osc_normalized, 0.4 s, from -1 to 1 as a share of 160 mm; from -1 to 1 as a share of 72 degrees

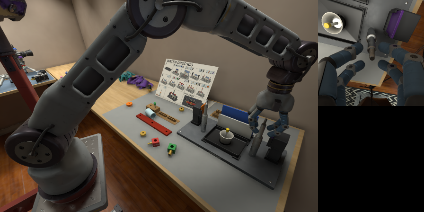R 964 -165 936, 1 0 -100, 63 -78 1, 25, tips 18 -20 147, 18 20 147, -18 20 147, -18 -20 147. Base. Camera 489 -401 1291, 30 80 -52, 92 -38 -6

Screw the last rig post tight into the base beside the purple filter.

[0.090, -0.040, 0.002, -0.008, -0.004, 0.709, 0.60, 0.000, 0.000, 0.000, 0.000, 0.000, 0.000, 0.000, 0.000, 0.000, 0.000, 0.000, 0.000, 0.000, 0.000, 0.000]
